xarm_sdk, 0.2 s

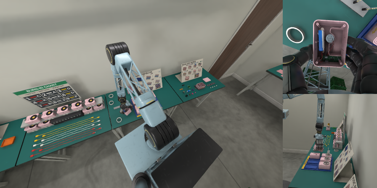R 545 6 895, -5 -2 -100, 22 -97 1, 76, tips 0 -51 176, 30 48 178, 0 48 178, -30 48 178. Camera 1 162 1936, 50 -34 -80, -57 -82 0
arm.set_servo_cartesian([544.9, 6.0, 894.6, 179.4, 3.3, 12.8])
arm.set_gripper_position(425)
arm.move_thumb(0.0, -51.3, 175.8)
arm.move_index(30.3, 48.4, 178.1)
arm.move_middle(0.0, 48.2, 178.0)
arm.move_ring(-30.3, 48.1, 178.0)

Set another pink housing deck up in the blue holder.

arm.set_servo_cartesian([543.5, 6.3, 901.5, 179.8, 7.5, 18.4])
arm.set_gripper_position(341)
arm.move_thumb(0.0, -30.2, 172.7)
arm.move_index(30.3, 36.4, 177.0)
arm.move_middle(0.0, 35.2, 176.9)
arm.move_ring(-30.3, 36.1, 177.0)
